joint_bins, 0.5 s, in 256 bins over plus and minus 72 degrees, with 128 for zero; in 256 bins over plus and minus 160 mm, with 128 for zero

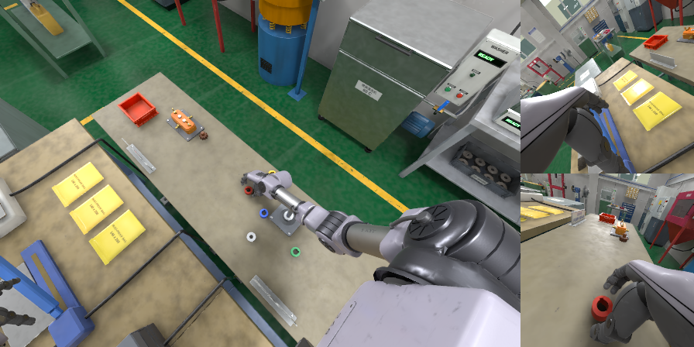R joints 8 6 57 36 -28 -7, 486 -266 28, 6 37 -93, 98 -17 0, 63, tips 15 8 124, 24 86 126, 5 86 125, -11 40 66, -27 38 60. L joints 24 25 91 24 -78 0, 592 425 359, 0 0 -100, -100 0 0, 96, tips 15 12 123, 26 -105 124, 5 -106 125, -16 -106 122, -40 -102 103. Torso joints 720. Base. Camera 201 -43 990, 29 -30 -91, -72 -69 0

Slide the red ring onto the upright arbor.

130 128 123 131 130 124 144 128 130 128 128 126 128 128 126 128 128 128 128 128 128 127 128 128 128 128 128 128 255 128 128 128 128 128 128 128 128 128 128 128 128 128 128 128 128 128 128 128
